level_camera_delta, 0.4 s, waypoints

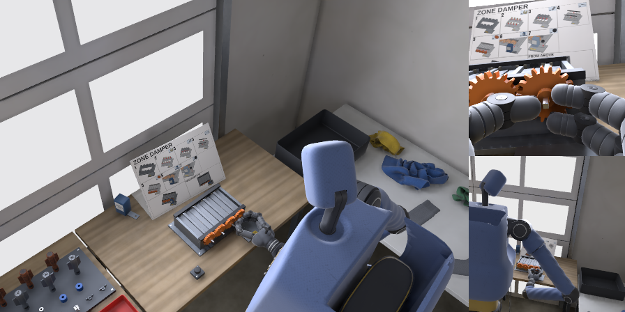R 123 1677 1230, -71 -3 71, 70 16 70, 7, tips 0 -17 159, 15 14 161, -15 11 160. Base. Camera 1736, 4 72 69, 100 -5 0

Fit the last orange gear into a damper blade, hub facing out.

R500501500500500500501t500499500i500501500m500501500 B500500500
